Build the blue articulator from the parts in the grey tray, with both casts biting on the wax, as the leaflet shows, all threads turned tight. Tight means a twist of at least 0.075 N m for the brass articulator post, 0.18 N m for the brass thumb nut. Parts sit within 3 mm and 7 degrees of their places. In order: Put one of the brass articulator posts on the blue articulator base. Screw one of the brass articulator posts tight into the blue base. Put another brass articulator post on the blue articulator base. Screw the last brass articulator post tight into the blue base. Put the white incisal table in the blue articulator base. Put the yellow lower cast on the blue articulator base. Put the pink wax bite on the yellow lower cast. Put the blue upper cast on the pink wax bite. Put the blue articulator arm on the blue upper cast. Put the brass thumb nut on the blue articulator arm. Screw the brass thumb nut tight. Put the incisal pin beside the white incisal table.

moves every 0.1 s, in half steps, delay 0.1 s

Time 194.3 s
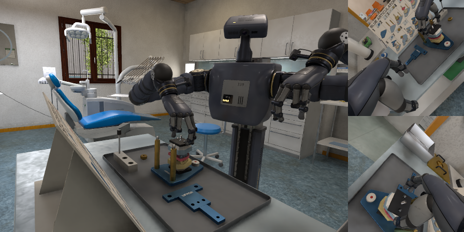C512 R508550414500600500557500418070t515504624i524589626m506589625r490540566l478539559e459528500 L580526393501600500593500536068t515495625i524412625m506412626r490460566l478461559e677507404

R506466471500532500500
R508472458500544500500
R510482449500552500500e517470459
R511490447500556500500
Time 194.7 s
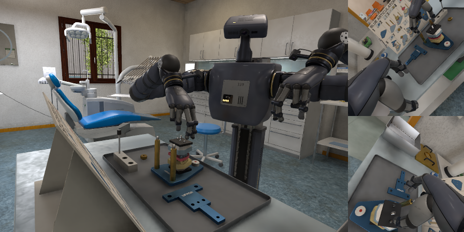C512 R510543405500600500528500404069t515505624i524589626m506589625r490540566l478539559e462522492 L580526393501600500593500536068t515495625i524412625m506412626r490460566l478461559e677507404

R513496446501556502500
R512500444501556502500
R510504445498558501500
R511512447498558501500
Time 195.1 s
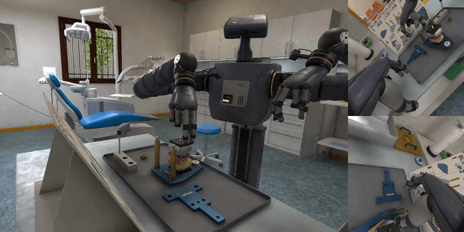C512 R512543395500600501491501400069t515505624i524589626m506589625r490540566l478539559e468518483 L580526393501600500593500536068t515495625i524412625m506412626r490460566l478461559e677507404

R512528448498556501500
R511548453499554502500
R508570458501554502500
R509586460500554500500e558514457
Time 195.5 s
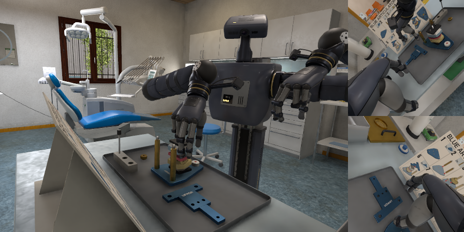C512 R514550384500600500451500413069t515505624i524589626m506589625r490540566l478539559e479518472 L580526393501600500593500536068t515495625i524412625m506412626r490460566l478461559e677507404

R508588464498550501500e555496460
R505578469499544502500e556494464
R505558475498534501500e550506472
R504540484500522500500
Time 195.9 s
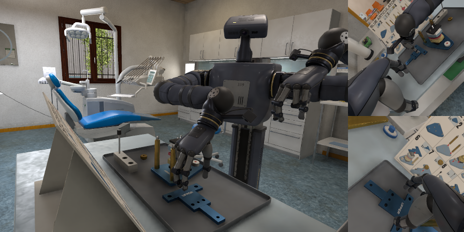C512 R516569375500600500422500438069t515505624i524589626m506589625r490540566l478539559e494520461 L580526393500600500593500536068t515495625i524412625m506412626r490460566l478461559e677507404

R502522493500512500500
R499508498
hold
hold
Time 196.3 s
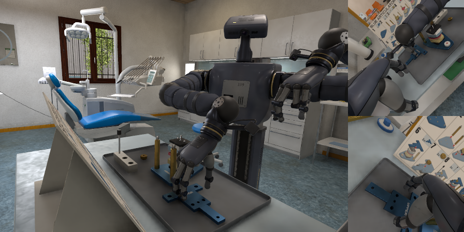C512 R516572374500600500418500442069t515505624i524589626m506589625r490540566l478539559e497522460 L580526393501600500593500536068t515495625i524412625m506412626r490460566l478461559e677507404

hold
Rt500499500i500501500m500499500
Rt500496500i498505500m499489498
Rt500490500i495511500m499466481
Rt500486499i494511500m499459463
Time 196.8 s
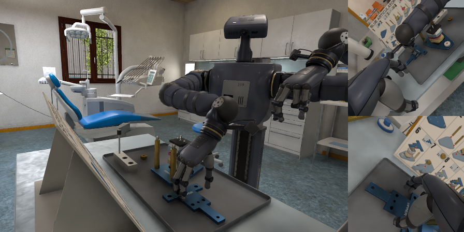C512 R516572374500600500419500442069t515501625i522594626m506574621r490540566l478539559e497522460 L580526393500600500593500536068t515495625i524412625m506412626r490460566l478461559e677507404

Rt500487498i494511498m500469458
Ri498506498m501487472
Ri498503498
Rm501499494
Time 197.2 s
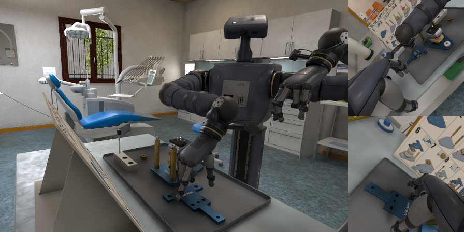C512 R516572374500600500419500442070t515488623i517603625m506543580r490540566l478539559e497522460 L580526393500600500593500536068t515495625i524412625m506412626r490460566l478461559e677507404

Rm500500495
hold
hold
hold
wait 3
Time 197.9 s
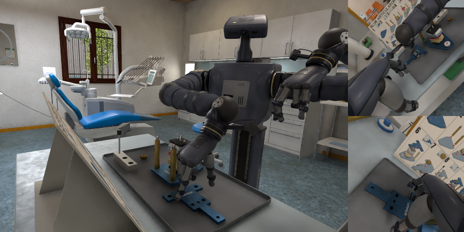C512 R516572374500600500419500442070t515488623i516601625m506543574r490540566l478539559e497522460 L580526393500600500593500536068t515495625i524412625m506412626r490460566l478461559e677507404

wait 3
R500500500t500513502i499494500
R500502500499502498500t500517500i499489500
R500504500t500517497
R500506500500500500500t500510494
R500506500i500496493
